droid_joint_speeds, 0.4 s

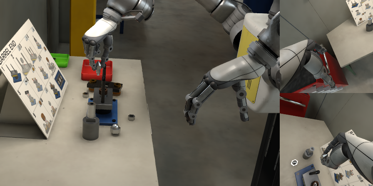R joints 117 44 -100 107 84 -45 60, 651 49 226, -1 0 -100, 82 57 -1, 8, tips 16 33 134, 19 66 136, 7 49 68, -11 47 60. L joints -8 88 54 123 95 -98 30, 417 531 319, 0 0 -100, -100 0 0, 104, tips 9 10 133, 25 -112 135, 7 -113 135, -11 -113 131. Torso joints 589. Base. Camera 725 1292 750, -16 -88 -44, -99 13 8

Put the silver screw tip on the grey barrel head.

[-0.09, -0.50, -0.11, -0.31, -0.33, -0.19, 0.77, 1.00, 0.005, 0.000, 0.000, 0.000, 0.000, 0.000, 0.000, 0.000, 0.000, 0.000, 0.000, 0.000, 0.00, 0.00, 0.01, 0.01, 0.00, 0.00, 0.01, 0.00, 0.000, 0.000, 0.000, 0.000, 0.000, 0.000, 0.000, 0.000, 0.000, 0.000, 0.000, 0.000, 0.001, 0.000, 0.000, 0.000]
